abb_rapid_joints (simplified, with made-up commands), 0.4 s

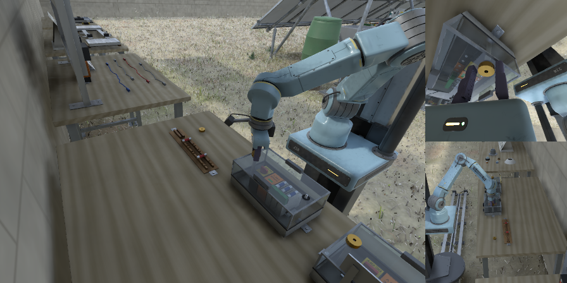R joints -48 44 -67 113 30 69 155, 512 22 108, -1 0 -100, -59 -81 1, 36. Torso joints 508. Base. Camera 954 438 524, -46 -69 -56, -85 53 5
MoveAbsJ [-48.3,44.3,-67.0,112.7,29.6,68.8,155.1], v10, fine, tool0;
g_MoveTo 35.7;
Set_torso [508.0];
Set_base [0.0,0.0,0.0];

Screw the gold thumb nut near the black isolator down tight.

MoveAbsJ [-46.3,42.2,-63.7,112.4,27.5,66.0,146.0], v40, fine, tool0;
g_MoveTo 36.2;
